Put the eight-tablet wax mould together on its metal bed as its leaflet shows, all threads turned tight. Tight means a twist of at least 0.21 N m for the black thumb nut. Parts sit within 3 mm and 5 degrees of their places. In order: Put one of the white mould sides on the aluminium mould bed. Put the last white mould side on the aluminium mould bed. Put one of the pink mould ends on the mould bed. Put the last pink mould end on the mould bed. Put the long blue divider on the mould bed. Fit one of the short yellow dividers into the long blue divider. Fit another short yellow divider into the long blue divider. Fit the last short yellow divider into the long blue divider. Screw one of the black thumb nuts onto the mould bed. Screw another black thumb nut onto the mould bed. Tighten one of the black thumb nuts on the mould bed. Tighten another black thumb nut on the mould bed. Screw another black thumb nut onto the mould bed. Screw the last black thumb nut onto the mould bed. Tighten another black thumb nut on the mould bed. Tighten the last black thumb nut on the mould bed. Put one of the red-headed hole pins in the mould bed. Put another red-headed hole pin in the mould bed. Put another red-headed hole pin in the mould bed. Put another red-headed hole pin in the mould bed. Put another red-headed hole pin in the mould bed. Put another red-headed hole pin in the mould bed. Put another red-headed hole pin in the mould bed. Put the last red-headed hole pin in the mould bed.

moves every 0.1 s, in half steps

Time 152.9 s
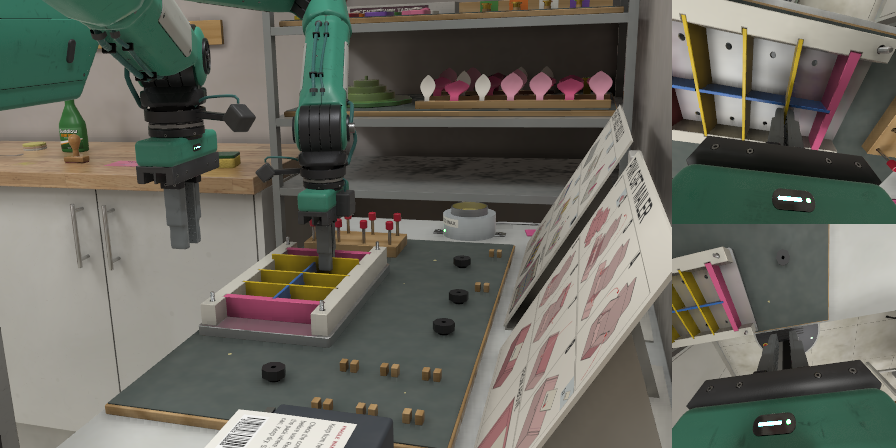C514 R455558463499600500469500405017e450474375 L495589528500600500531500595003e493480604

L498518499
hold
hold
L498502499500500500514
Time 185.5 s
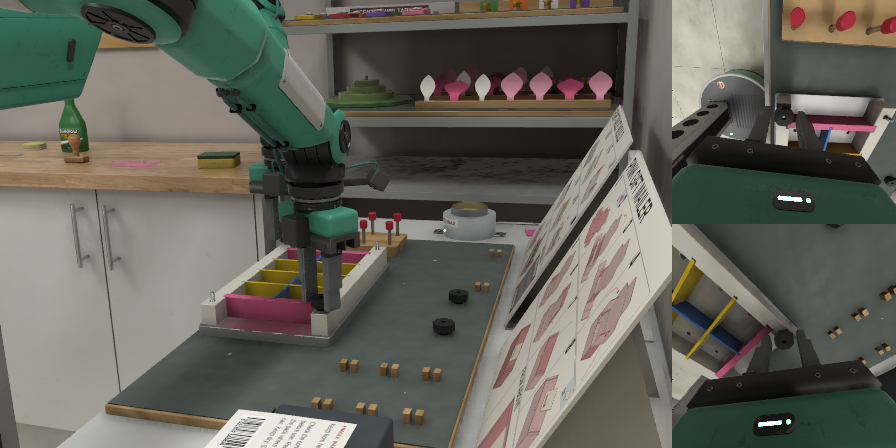C514 R494583476500600500562500421037e463483401 L477584556500600501590500457037e459488637

hold
hold
hold
R497498501500506500500 L498498499500508500500
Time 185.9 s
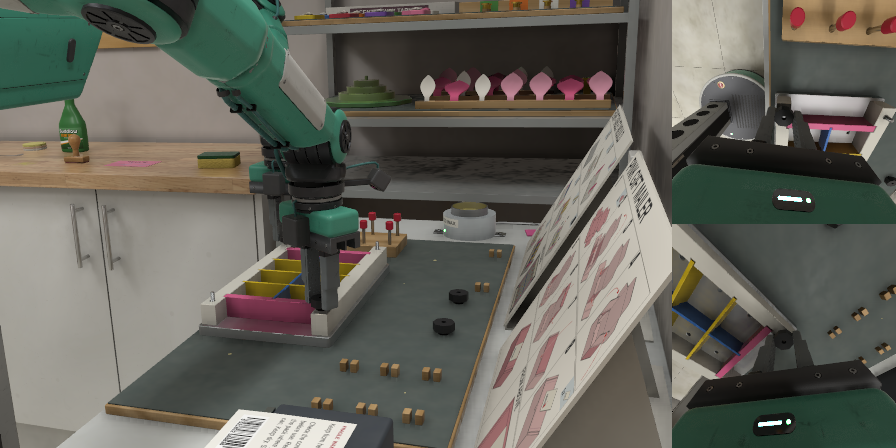C514 R494583476500600500561500421026e463483401 L477584556500600501590500457026e459488637

R497498501500544500500 L498498499500544500500
R497498501500582500500 L498498499500582500500
R498498499500600500500 L498498499500600500500e508492498
R498498499500604500500 L498498499500602500500
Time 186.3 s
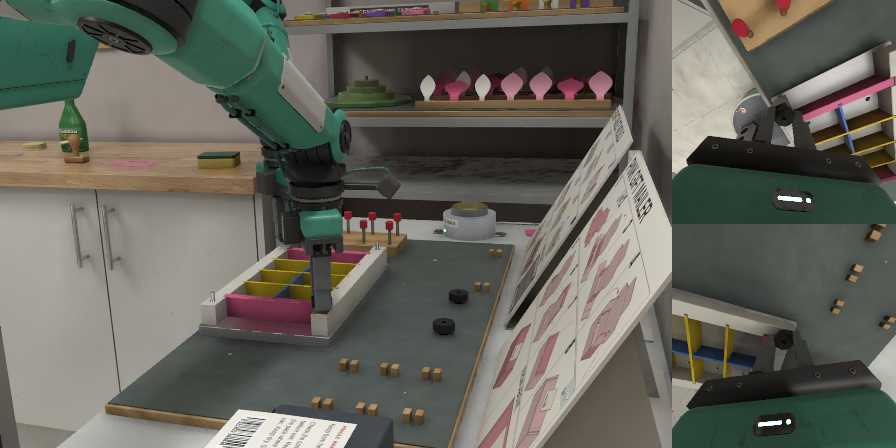C514 R494583476500600500505500400026e462485400 L477584556500600501549500413026e460487637

R498498499501604498500 L498498499500604500500
R498498499501604498500e496512495 L498498499502604501500
R498498499501604498500 L498498499502604501500
R498498499500604500500 L498498499502602501500e513492493
